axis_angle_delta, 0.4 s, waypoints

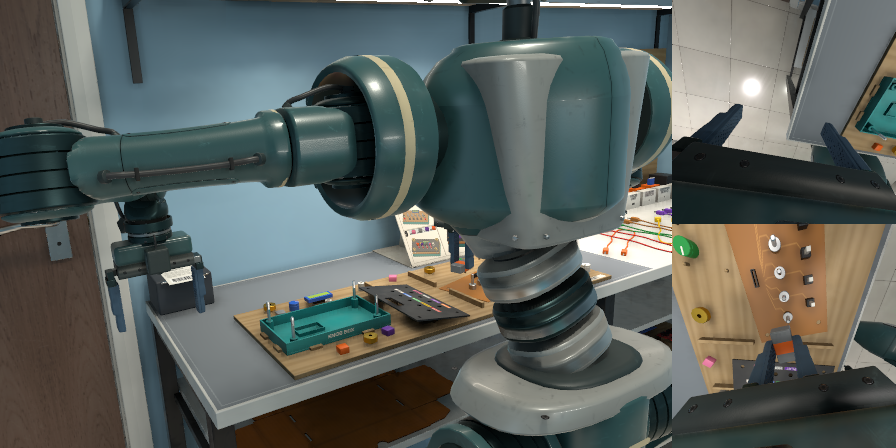R 381 -217 77, 0 0 -100, -96 -28 0, 25. L 360 407 123, 0 -1 -100, 0 -100 1, 110. Base. Camera -488 539 448, 86 -45 -24, -48 -88 -6

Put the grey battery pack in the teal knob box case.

right position: 0.4 15.9 -0.6; rotation: 0.03 -0.03 -1.00 7.2; gripper: 0.0
left position: 0.0 0.0 0.0
base: 0.0 0.0 0.0
